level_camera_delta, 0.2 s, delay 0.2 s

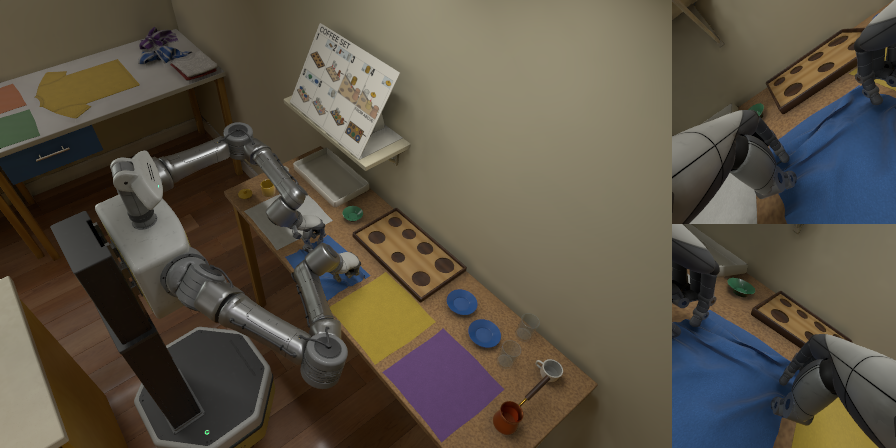R 7 1323 975, -6 100 4, 79 3 61, 10, tips 15 32 134, 17 68 135, 7 47 80, -11 43 71. L -94 1323 1115, 2 100 -7, -81 -2 -59, 6, tips 16 -34 134, 17 -66 135, 7 -48 80, -11 -43 71. Base. Camera 1360, -1 74 68, 100 1 0

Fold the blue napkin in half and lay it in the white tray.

R502499502500500500499t500499500i499502500m500501501r500501501 L501500502500500500501t500500500i500498500m500500500r500500501
